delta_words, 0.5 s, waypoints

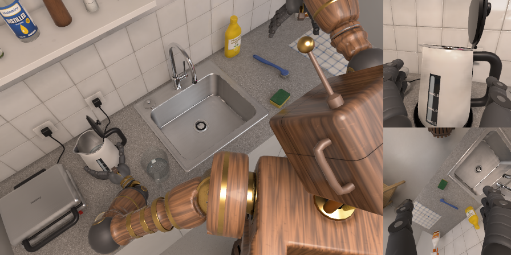R 293 672 788, 0 100 0, -99 0 15, 126, tips 0 -75 145, 23 74 147, 0 74 147, -23 74 147. L -469 1066 528, -71 -12 70, 70 0 71, 126, tips 0 83 139, 23 -84 140, 0 -84 140, -23 -84 140. Camera 2133, -7 85 52, 100 8 0

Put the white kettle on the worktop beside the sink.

R down 1 away 1 tipaway 0 L left 47 up 7 away 47 tipaway 0t500504498i500498499m500498499r500498499
